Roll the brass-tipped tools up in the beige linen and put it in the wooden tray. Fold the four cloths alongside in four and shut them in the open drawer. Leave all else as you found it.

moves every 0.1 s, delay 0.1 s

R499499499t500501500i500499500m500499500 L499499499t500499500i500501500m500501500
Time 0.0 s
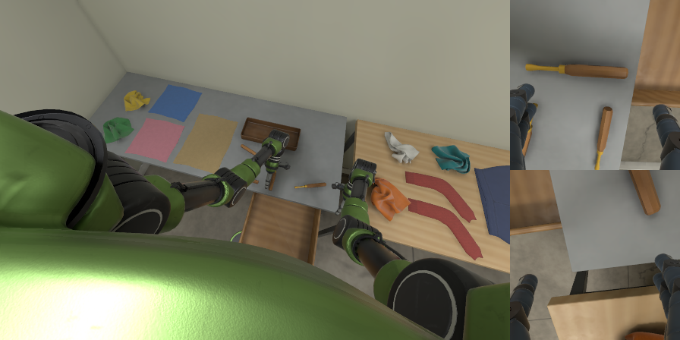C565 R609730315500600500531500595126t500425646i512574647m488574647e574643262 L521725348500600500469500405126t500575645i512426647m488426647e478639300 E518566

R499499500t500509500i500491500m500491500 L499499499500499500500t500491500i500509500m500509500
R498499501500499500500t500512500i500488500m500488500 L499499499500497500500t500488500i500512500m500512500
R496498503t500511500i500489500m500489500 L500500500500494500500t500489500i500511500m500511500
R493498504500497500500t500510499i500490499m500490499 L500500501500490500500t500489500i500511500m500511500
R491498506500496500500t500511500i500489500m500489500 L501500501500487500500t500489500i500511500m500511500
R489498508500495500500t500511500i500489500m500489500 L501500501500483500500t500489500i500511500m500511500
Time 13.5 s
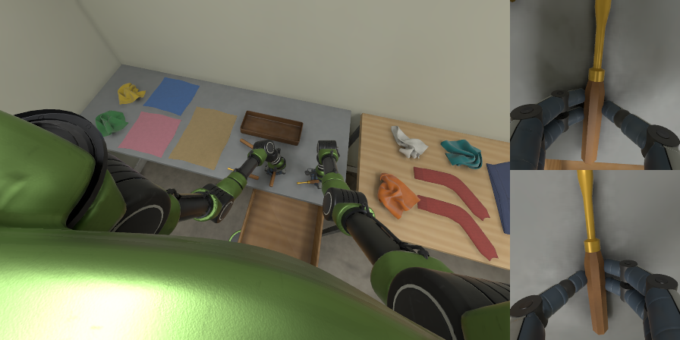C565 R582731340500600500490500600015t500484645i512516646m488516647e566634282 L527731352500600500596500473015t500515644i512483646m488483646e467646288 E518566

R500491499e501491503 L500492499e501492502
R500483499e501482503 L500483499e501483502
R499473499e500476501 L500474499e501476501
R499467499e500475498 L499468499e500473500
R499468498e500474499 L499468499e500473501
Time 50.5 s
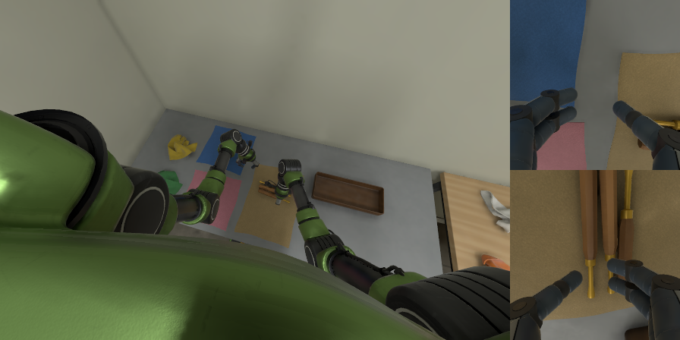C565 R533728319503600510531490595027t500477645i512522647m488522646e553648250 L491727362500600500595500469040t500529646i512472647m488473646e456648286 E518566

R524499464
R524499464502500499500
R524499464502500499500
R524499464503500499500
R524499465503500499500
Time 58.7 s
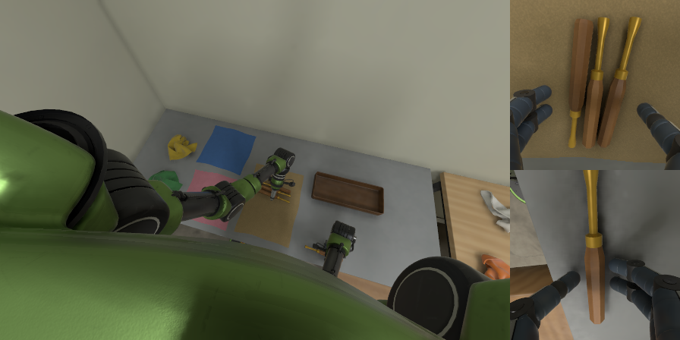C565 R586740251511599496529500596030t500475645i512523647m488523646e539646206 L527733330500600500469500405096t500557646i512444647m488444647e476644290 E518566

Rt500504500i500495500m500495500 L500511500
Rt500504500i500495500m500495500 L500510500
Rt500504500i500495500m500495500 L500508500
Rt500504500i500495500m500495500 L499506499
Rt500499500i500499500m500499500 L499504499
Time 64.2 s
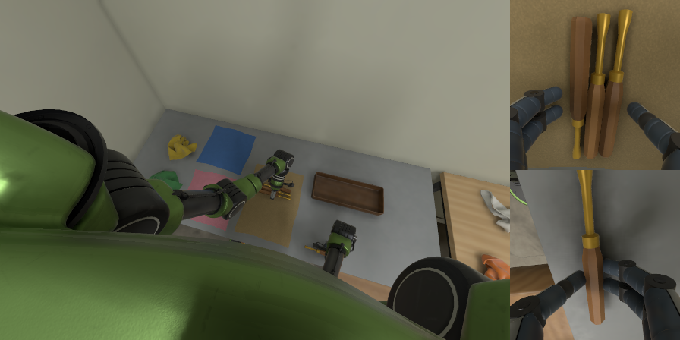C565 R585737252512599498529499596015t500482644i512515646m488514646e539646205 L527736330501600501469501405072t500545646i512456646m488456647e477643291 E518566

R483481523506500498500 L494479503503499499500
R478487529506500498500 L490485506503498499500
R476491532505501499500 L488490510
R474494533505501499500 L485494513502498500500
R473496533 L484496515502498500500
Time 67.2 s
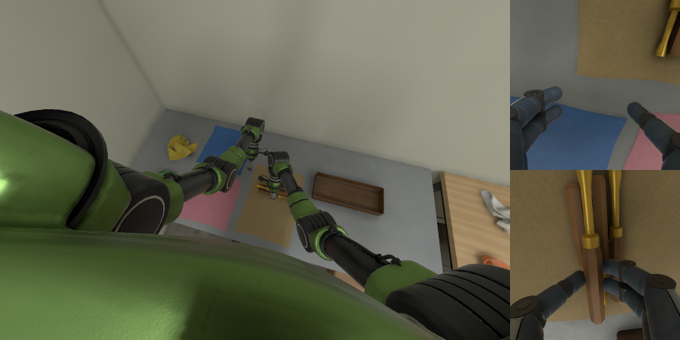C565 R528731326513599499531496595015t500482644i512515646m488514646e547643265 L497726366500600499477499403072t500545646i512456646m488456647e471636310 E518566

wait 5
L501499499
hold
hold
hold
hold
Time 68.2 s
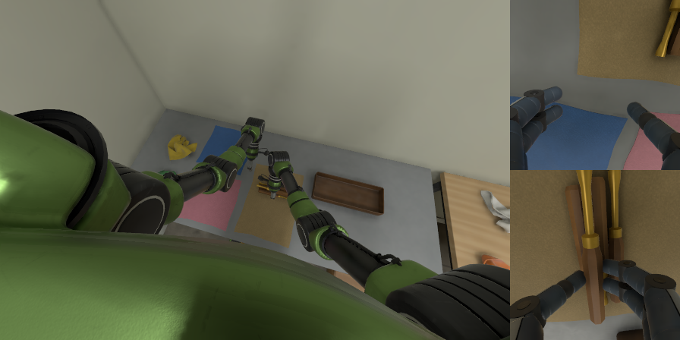C565 R528731327513599499531497595015t500482644i512515646m488514646e547643266 L498726367500600499477500403072t500545646i512456646m488456647e471636310 E518566

R500501499
R500502499t500513496m500488496
R500503499
R500502499
R500502499
R501503499
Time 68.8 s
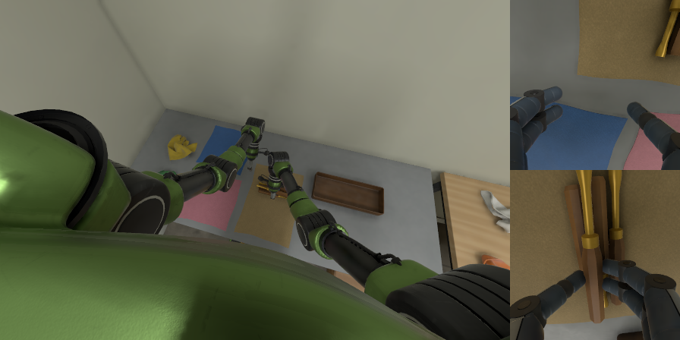C565 R528732327513599499531497595015t500482645i512515646m488514646e547643266 L498726366500600499477499403072t500545646i512456646m488456647e471636310 E518566

R501503499
R500503499
R500503499
R500503499
R500503499
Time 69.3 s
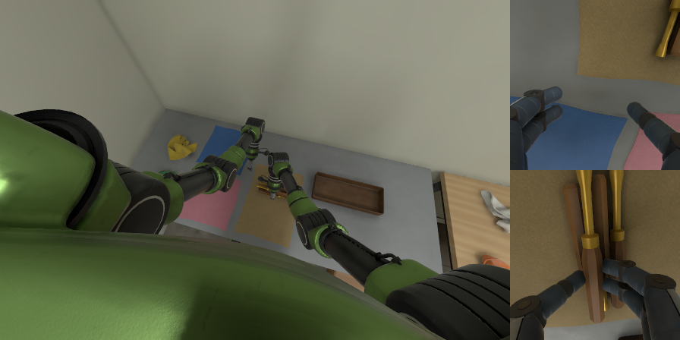C565 R528734327513599499531497595015t500482645i512515646m488514646e546642267 L497726366500600499477499403072t500545646i512456646m488456647e471636310 E518566

R500502499
hold
hold
hold
R500500499t500507498i500494498m500494498
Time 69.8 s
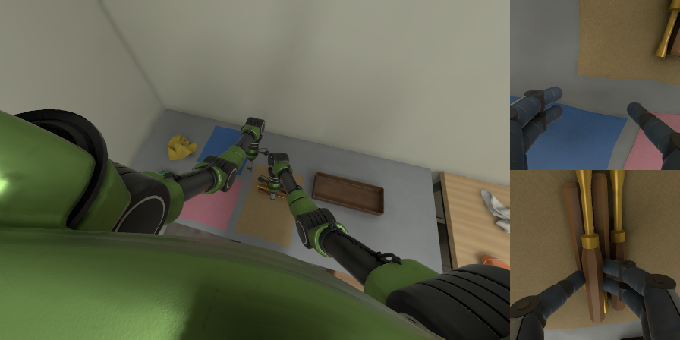C565 R528735327513599499531497595015t500482645i512515646m488514646e546642268 L497726366500600499477499403072t500545646i512456646m488456647e471636310 E518566

Rt500501500i500499500m500499500
Rt500499500i500502500m500502500
Rt500497500i500503500m500503500
Rt500497500i500504500m500504500
Rt500492500i500510500m500509500
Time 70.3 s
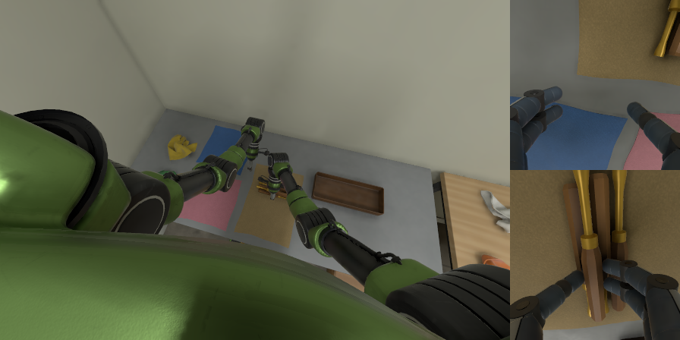C565 R528735327513599499531497595021t500479645i512517646m488517647e546642268 L497726367500600499477499403072t500545646i512456646m488456647e471636310 E518566

Rt500494500i500511500
Ri500510501
Ri500503500m500503500
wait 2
Ri500499500
hold
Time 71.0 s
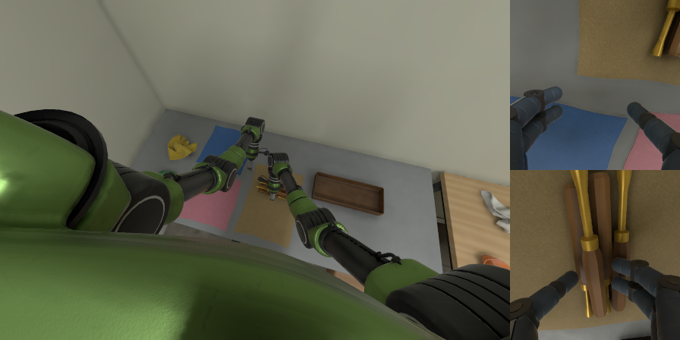C565 R528735327513599499531497595036t500473645i512526646m488526647e546642268 L497726366500600499477499403072t500545646i512456646m488456647e471636310 E518566

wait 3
R501496499t500499500i500501500m500501500 Lt500492500i500509500m500508500
R501492499501500500500 L501499498t500488500i500512500m500512500
R503484500502500500500 L502499498t500488500i500512500m500512500
R505478502503500501500m500501500 L504499497501501500500
R514479507503500502500 L507499496501502500500t500491498i500507499m500507499
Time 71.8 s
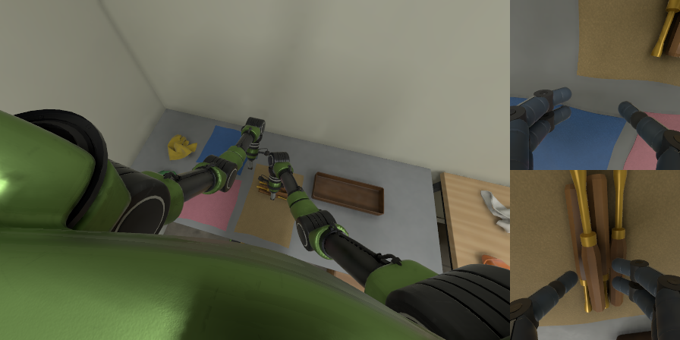C565 R528732327512599501531496595037t500472645i512527646m488526647e547643266 L498726366500600499477499403050t500534646i512467646m488467647e471636310 E518566

R522484513501500504500 L511499495501503500500t500497500i500503500m500503500
R530491517500500504500 L512499496500503500500t500492498i500506499m500506499
R533495519499500504500 L511499496500503500500t500481494i500515497m500515496
R535497519499500504500 L510499497t500497500i500502500m500503500
R535498519499500504500 L509499496500502500500t500506502i500497501m500497501
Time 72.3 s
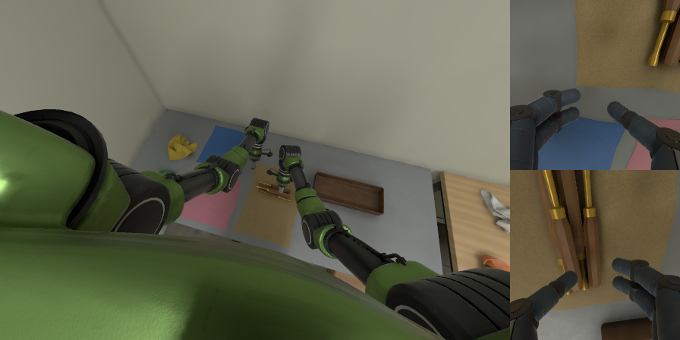C565 R539727334506600502531497595038t500472645i512527646m488527647e551642269 L502726365500600500473500404021t500517642i512480645m488480644e473636310 E518566

R535498518 L508499496500502500500
R535498518500500502500 L508499495500502500500
R534498518500500502500 L507499496
R534499518499500502500 L507499496500501500500
R532499517499500502500 L506500497500501500500
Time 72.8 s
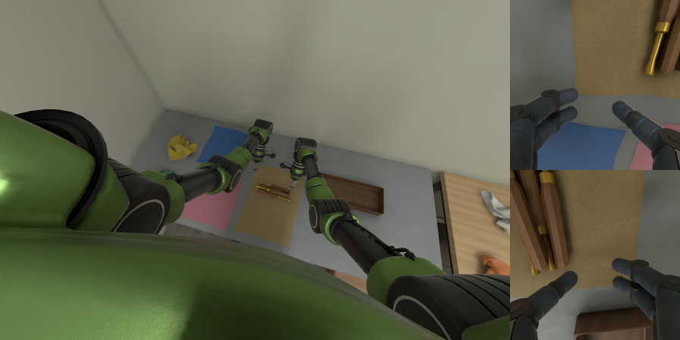C565 R553726341503600501531498595038t500472645i512527646m488527647e556638276 L505726364500600500471500404038t500528645i512473646m488473646e474635310 E518566

R528499515 L506500497
R522499511500500501500 L504499498500501500500
R515499507500500501500 L503499498
hold
R503498500
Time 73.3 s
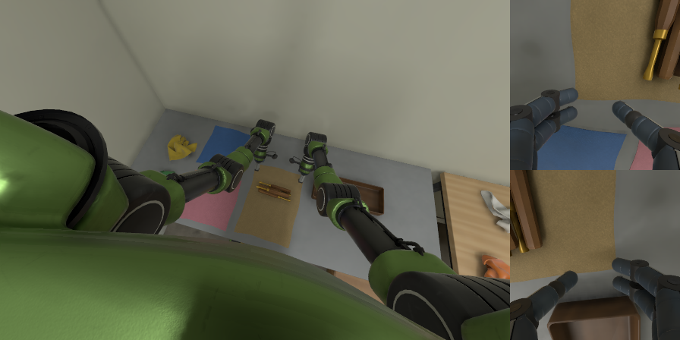C565 R562726347500600500531500595038t500472645i512527646m488527647e561632286 L507726363500600500470500405038t500528645i512473646m488473646e475635310 E518566

hold
hold
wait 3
R500500498
L499500498
R500501498 L499501498
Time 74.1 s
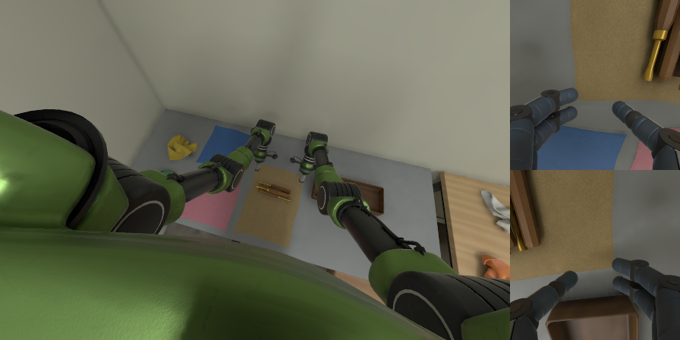C565 R563726347500600500531500595038t500472645i512527646m488527647e561631287 L507726363500600500470500405038t500528645i512473646m488473646e476635310 E518566

R500501499e500501502 Le501502502
R500502499e500502502 L500502499
R499502499e500503502 L500502499
R499503498e500502502 L500503499
R499503498e500502503 L500503499
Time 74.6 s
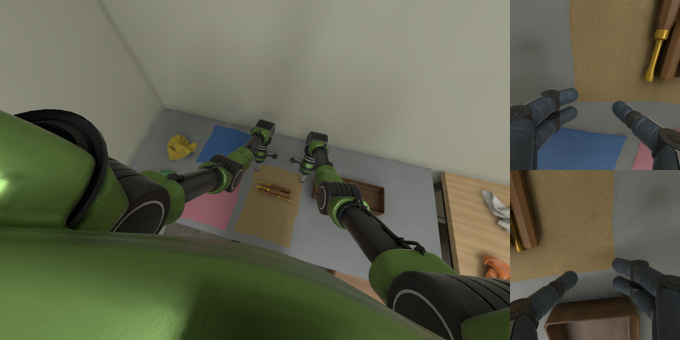C565 R563726347500600500531500595038t500472645i512527646m488527647e561631287 L507726363500600500470500405038t500528645i512473646m488473646e476635310 E518566

R500504498e500502503 L500504499
R500504499e501503503 L500504499
R500504499e501503503 L499505499
R500504499e500504503 L499505499
R500505499e500504503 L499505498
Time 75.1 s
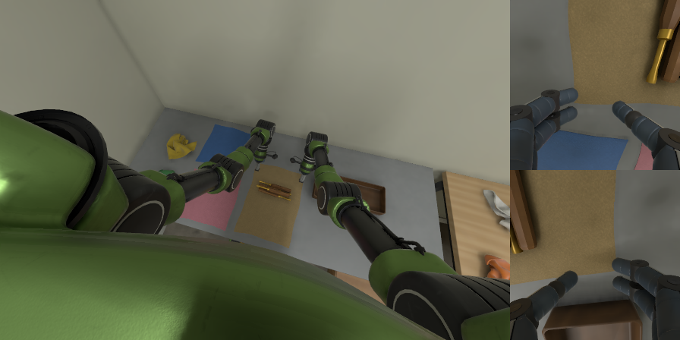C565 R563726347500600500531500595038t500472645i512527646m488527647e561631287 L507726363500600500470500405038t500528645i512473646m488473646e476634310 E518566

R500506498e500504503 L500505498
R500506498e500504503 L500505499
R500505499e500504503 L500506499
R500505499e500504503 L500506499
R500505499e500504503 L500506499
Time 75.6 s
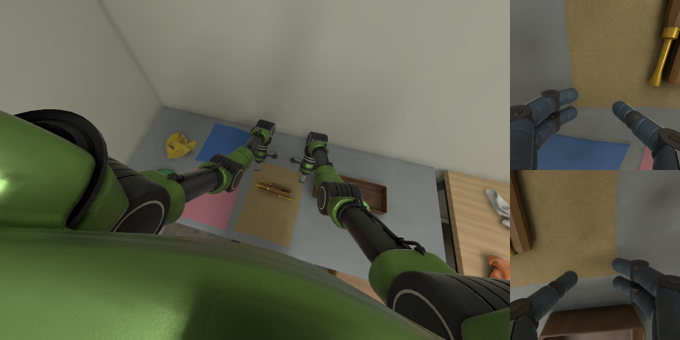C565 R563726347500600500531500595038t500472645i512527646m488527647e561631287 L507726363500600500470500405038t500528645i512473646m488473646e476634310 E518566

R499506499e500504503 L500505499
R499506498e500504503 L499506499
R499506498e500504503 L499506499
R500505498e500504503 L499506498
R500505499e500504503 L500505499
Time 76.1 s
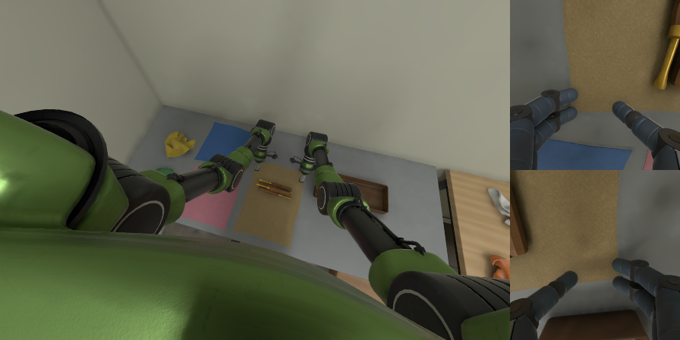C565 R563726347500600500531500595038t500472645i512527646m488527647e561631287 L507726363500600500470500405038t500528645i512473646m488473646e476635310 E518566

R500505499e501504503 L500504499
R500504499e500503503 L500504499
R500504499e500502503 L500504499
R500504498e500502503 L499504498
R500504498e500502503 L499504499
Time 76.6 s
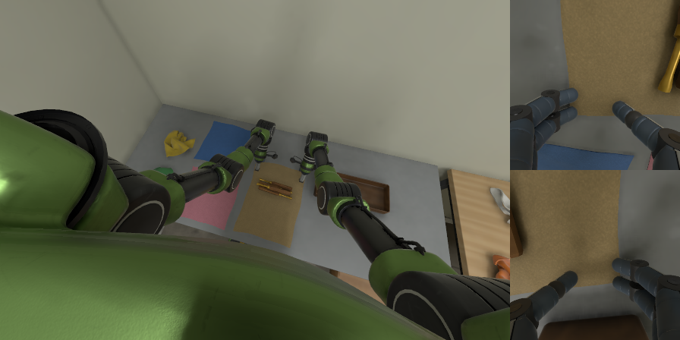C565 R563726347500600500531500595038t500472645i512527646m488527647e561631287 L507726363500600500470500405038t500528645i512473646m488473646e476635310 E518566

R500503498e500502503 L499503499
R500502499e500501503 L500503499
R500501499 L500502499
R500501499
L500501499
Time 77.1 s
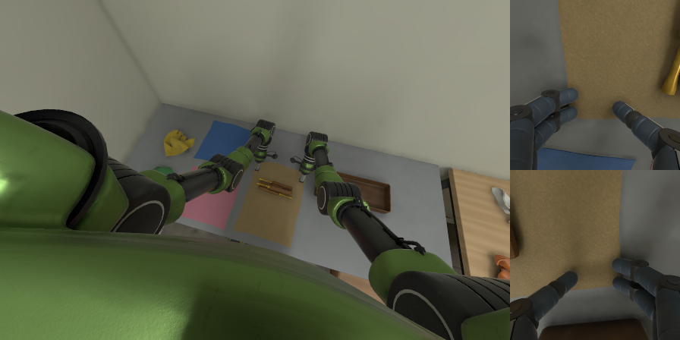C565 R563726347500600500531500595038t500472645i512527646m488527647e561631287 L507726363500600500470500405038t500528645i512473646m488473646e476635310 E518566

R499501498
R499500498
hold
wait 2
R500500498 L499500498
R500501498 L499501498
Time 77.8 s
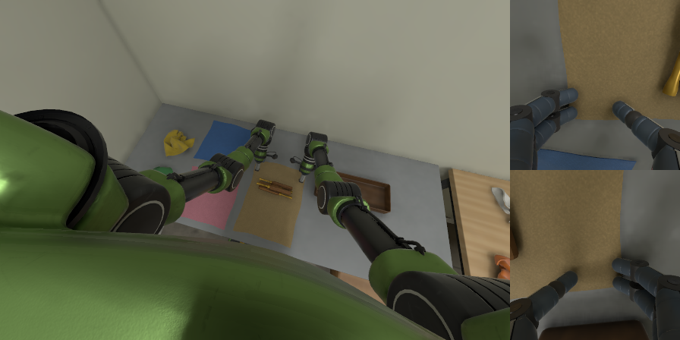C565 R563727347500600500531500595038t500472645i512527646m488527647e561631287 L507727363500600500470500405038t500528645i512473646m488473646e476634310 E518566

R500502498 L499502498
R500502498 L500502499
L500503499
R500502497
hold
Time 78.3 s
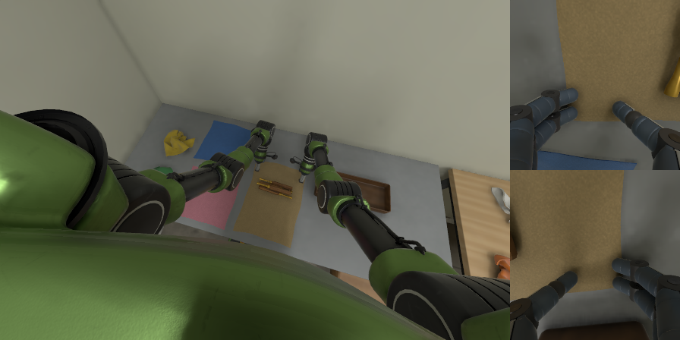C565 R563727347500600500531500595038t500472645i512527646m488527646e562630288 L508727363500600500470500405038t500528645i512473646m488474646e476634311 E518566

Ri500500501 Li500500501
Lm500499501
Li500499501
hold
Rt500503500i500497500m500497500 Lt500497501i500502501m500502501
R499502497t500505500i500495500m500495500 Lt500496500i500504500m500504500
R499502496 L499502497t500495500i500505500m500505500
R499501495t500505500i500495500m500495500 L499502496t500495500i500505500m500505500
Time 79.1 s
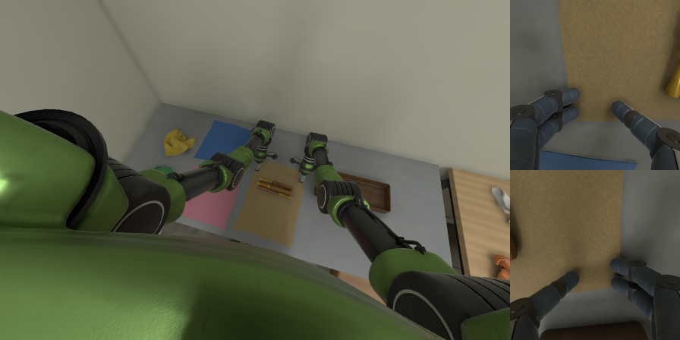C565 R563727348500600500531500595032t500475645i512524646m488524646e562630288 L508727364500600500470500405033t500526646i512476647m488476647e476634312 E518566

R499501495t500504500i500495500m500496500 L498502495t500495500i500505500m500505500
R499502495t500504500m500496500 Lt500495500i500505500m500504500
R499501495t500504500i500496500m500496500 L498501495t500495500i500505500m500504500
Rt500504500i500496500m500496500 L498502496t500495500i500504500m500504500
R499501496t500504500i500496500m500496500 L499502496t500495500i500504500m500504500
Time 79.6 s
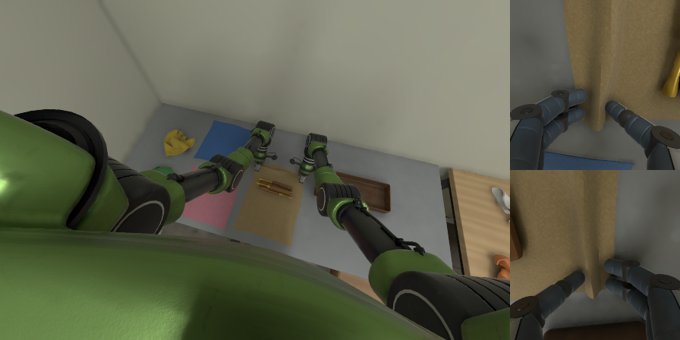C565 R563727346500600500531500595020t500481645i512518646m488518646e561632286 L507727363500600500470500405020t500519645i512483646m488483646e476635310 E518566

R499501496t500504500i500496500m500496500 L499502496t500495500i500504500m500504500
R499502496t500504501i500496501m500496501 L499501496t500495500i500504500m500504500
R499502496t500504501i500496501m500496501 L498501496t500496500i500504500m500504500
R499501496t500504500i500496500m500496500 L498502496t500496500i500504500m500504500
R499502495t500505500i500495500m500495500 L498502496t500496500i500504500m500504500
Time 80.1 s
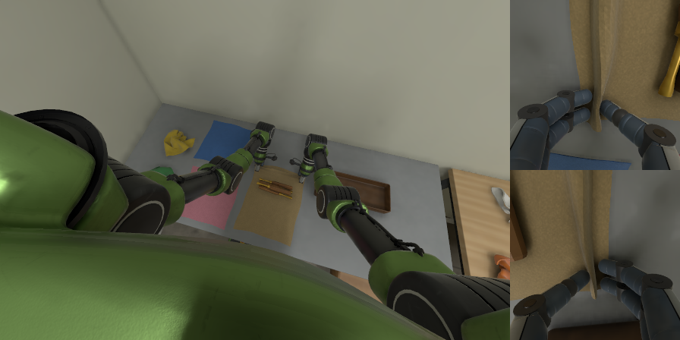C565 R562727345500600500531500595007t500487646i512511647m488511647e561633285 L507727361500600500470500405006t500512645i512489646m488489646e475636309 E518566

R499502496t500505500i500495500m500495500 Lt500496500i500504500m500504500
R499501496t500505500i500496500m500495500 L499502497t500496501i500504501m500504501
R499501496t500505500i500495500m500495500 L499502497t500496501i500504501m500504501
R499501496t500505500i500495500m500495500 L499502496t500496500i500504500m500504500
R499502496t500505500i500495500m500494500 L498502495t500499500i500506500m500506500
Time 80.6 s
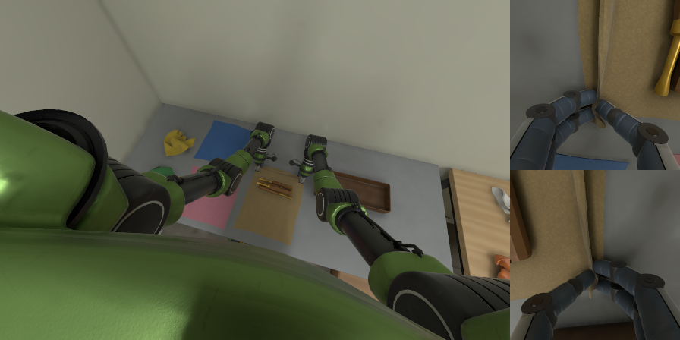C565 R562727344500600500531500595000t500492646i512506647m488507647e561634283 L507727361500600500470500405000t500508646i512494647m488494647e475637308 E518566

R499502496t500501499i500494499m500494499 Lt500498499i500504499m500504499
R499502495t500506498i500495498m500495498 L498503495t500495498i500504498m500504498
Rt500510496i500493497m500492497 Lt500490496i500506497m500506497
Rt500512495i500492496m500491496 L498502496t500489495i500507496m500507496
Rt500512495 Lm500508497
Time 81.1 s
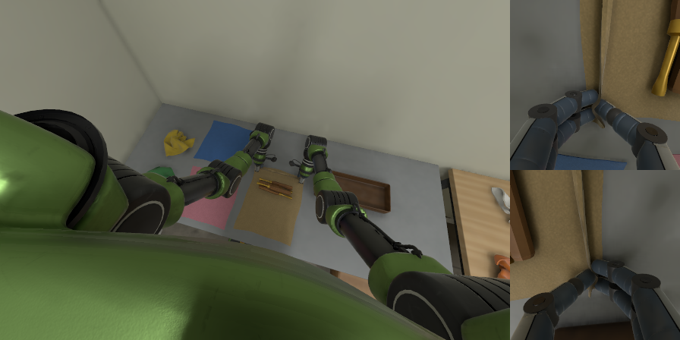C565 R562727344500600500531500595000t500492647i512505648m488506648e561635282 L506727360500600500470500405000t500507646i512495647m488494647e474637306 E518566

hold
Li500508497
R500501497
hold
hold
hold
R500501498
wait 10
R500500498501500500500 L499501498501500500500
R500499497502500499500 L499499497502500499500
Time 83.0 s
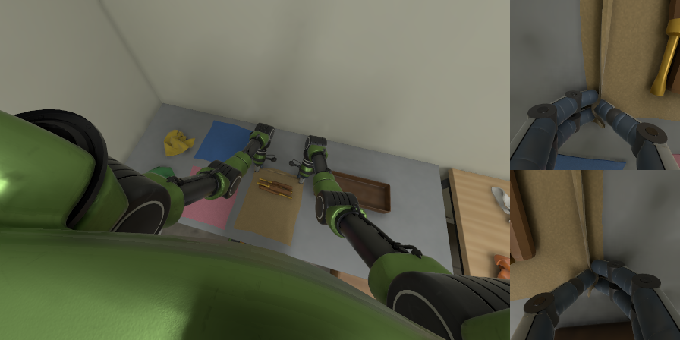C565 R562727343500600500531500595000t500493646i512505647m488506648e560635281 L506727360500600500470500405000t500507646i512495647m488494647e474638306 E518566

R499497497504500498500 L499497497504500499500
R499494496506500498500 L499495496506501498500
R499491496509500497500 L498492495509501497500
R498490494511500497500 L498490494510500497500
R497489492511500496500 L498490493511500497500
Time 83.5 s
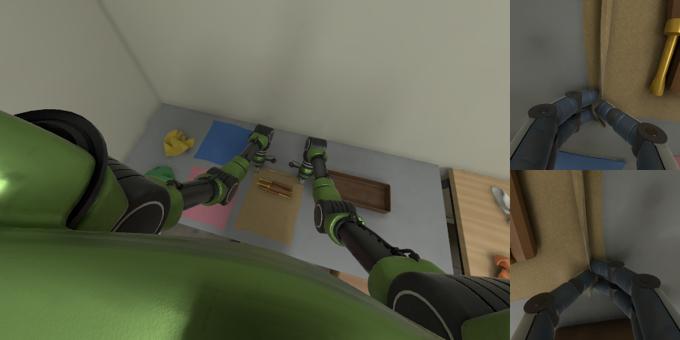C565 R561725342502600506531493595000t500493646i512505647m488506648e559640274 L506726359502600506469507405000t500507646i512495647m488495647e471641299 E518566

R497489491511500496500 L498490492511500497500
R497490491511500496500 L497490491512500496500
R497490490512500497500 L497490491511500496500
R497490489512500497500 L497491490511500496500
R496490488511500497500 L497491489511500497500
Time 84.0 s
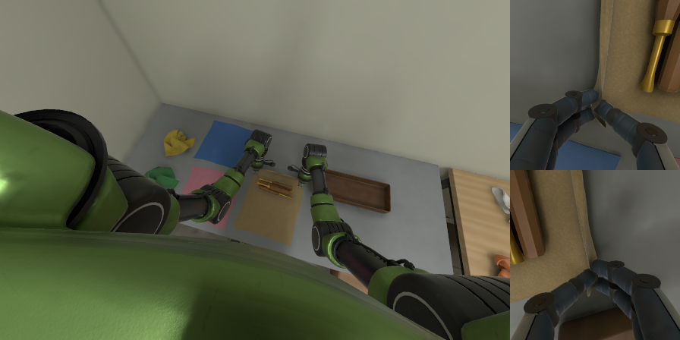C565 R560721340508597522530476592000t500493646i512505647m488506648e558646259 L505722356507597522470523408000t500507646i512495647m488494647e464647286 E518566

R496490487511500496500 L496491487511500497500
R495490486510500496500 L496490486511500497500
R495490485510500497500 L495491486510500497500
R495491484509500497500 L495492485510500497500
R495493483509500497500 L495493484509500497500
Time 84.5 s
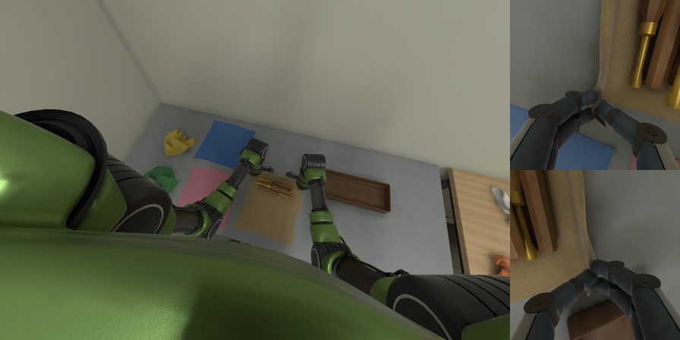C565 R559717335512592537529461588000t500493646i512505647m488506648e556650244 L504718352512592537471539412000t500507646i512495647m488494647e457650274 E518566

R495494483509500497500 L495494484509500497500
R495495482509500497500 L495495484509500497500
R494496482509500498500 L495497483508500497500
R494498482508500498500 L495499483508500497500
R494500482507500498500 L495500483507500498500
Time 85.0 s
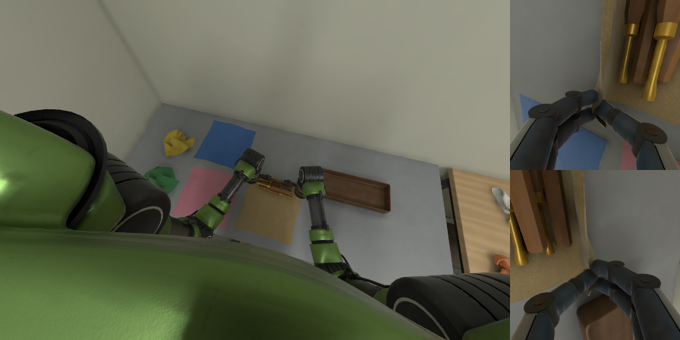C565 R557714329516586548527449582000t500493646i512505647m488506648e556651230 L502716346516586548473551418000t500507646i512495647m488494647e450651262 E518566

R494501482507500498500 L494500483507500498500
R495502482507500498500 L494500483507500498500
R495503482507500498500 L494501483507501498500
R495504482506499498500 L495502483506501498500
R495504482506500498500 L495503484505500498500
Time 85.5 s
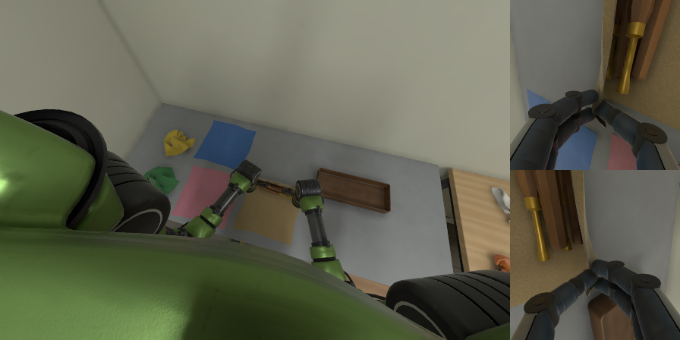C565 R554715322519580557525440576000t500493646i512505647m488506648e558650219 L500716340518580557475560424000t500507646i512495647m488494647e443650253 E518566

R495505483505500498500 L495504485505500498500
R495506485504500499500 L495505486505500498500
R496506487504500499500 L496505488
R497505490 L497504491503500499500
R498504493502500499500 L498503493
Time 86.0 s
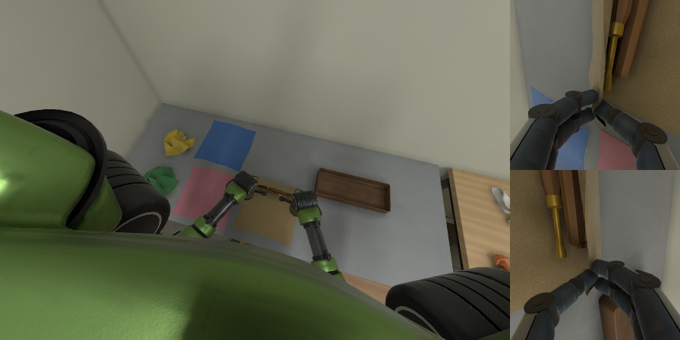C565 R552717316520576562524435572000t500493646i512505647m488506648e560648210 L498717334520576562476565428000t500507646i512495647m488494647e437648247 E518566

L498502496
R499501498 L499501498
hold
hold
hold
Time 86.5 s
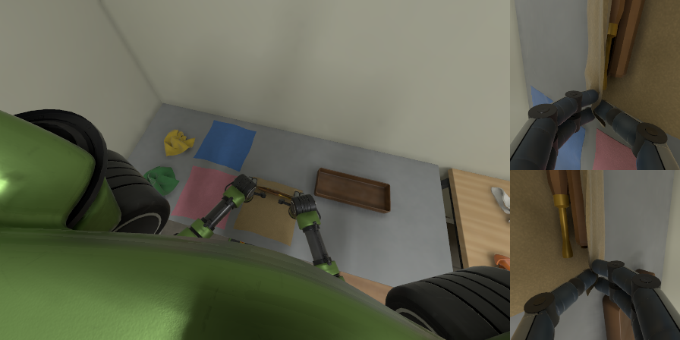C565 R552718315521574563523433571000t500493646i512505647m488506648e561648209 L498718333521575563477567429000t500507646i512495647m488494647e435647246 E518566

hold
R500499497501500500500 L499499497501500500500
R499499496502499500500 L499499496502500499500
R499498494503499500500 L498499494503500499500
R498498494503500499500 L498499494503500499500
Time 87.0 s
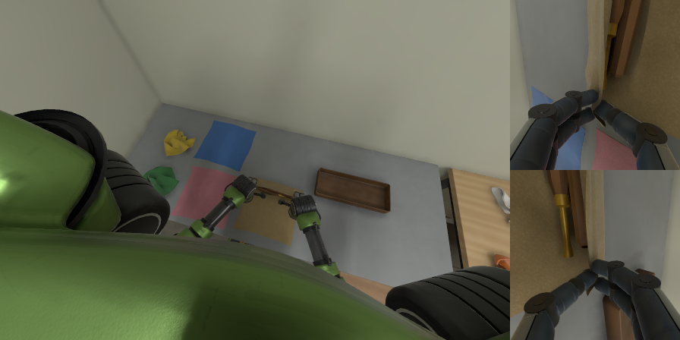C565 R552718314521574564523432570000t500493646i512505647m488506648e561648207 L498718332521574564477568430000t500507646i512495647m488494647e434647245 E518566

hold
R499499498501500500500 L500499498502500499500
R500500499 L500499499
hold
L499499499500500500500
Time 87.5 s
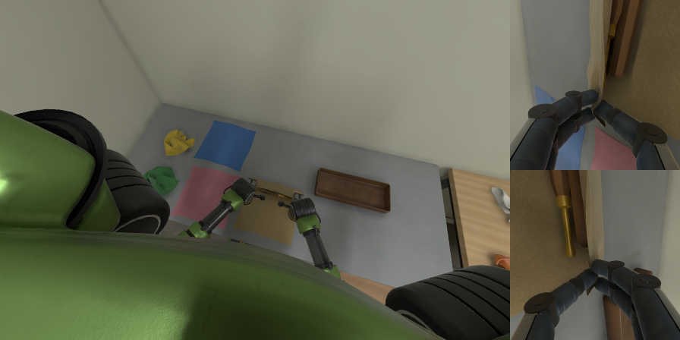C565 R551718313521572566522431568000t500493646i512505647m488506648e562647206 L497718331522572566478570432000t500507646i512495647m488494647e433646244 E518566

hold
Rt500509496i500494497m500493497 L500500499t500492496i500505497m500506497
Rt500499498i500503499m500502498 Lt500501499i500497499m500498499
Rt500489499i500512499m500511499 Lt500511500i500488500m500488500
Rt500486499i500515499m500514499 Lt500515500i500485500m500486500
Rt500487500i500513500m500513500 Lm500487500
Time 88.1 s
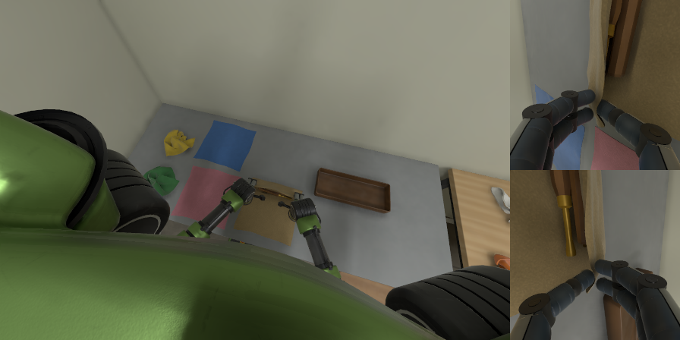C565 R551718313521572566522431569011t500485645i512513646m488513647e562647206 L497718331522572566478570432012t500515645i512486646m488486647e433646244 E518566

Rt500493500 Lm500493500
Rm500503500 Lt500502500
Ri500501500
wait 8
L499500500
hold
hold
hold
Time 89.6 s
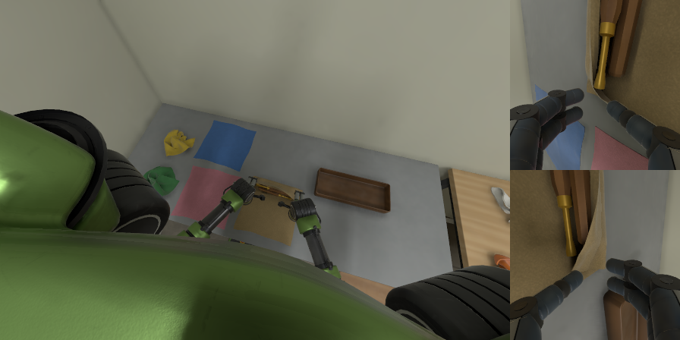C565 R551718313521572566522431569025t500478645i512521646m488520647e562647206 L497718331522572566478570432025t500522645i512479647m488479647e433646244 E518566

R499499497499500500500t500496500i500504500m500505500 L499500496499500501500t500504500i500496500m500496500
R498499493497500500500 L498499493497500501500
R495498486494500501500m500504500 L496498486494500502500t500504500m500496500
R493497479492500503500i500502500 L493497479491500503500i500498500
R491496473489500504500 L491496472488500504500
R490496469487500504500 L490495468487500504500
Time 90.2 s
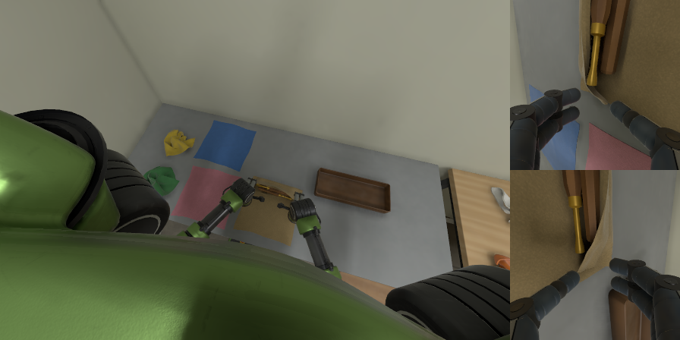C565 R550717308520577561524436573034t500474645i512525647m488525647e563647204 L495718326520577561476564427034t500526645i512475647m488475647e431646243 E518566

R490496470486500504500 L490495468487500504500
R491497472487500504500 L491496471488500504500
R493498478490500503500 L493498477490500503500
R495499485493500502500 L496498485493500502500
R498499492 L498499492
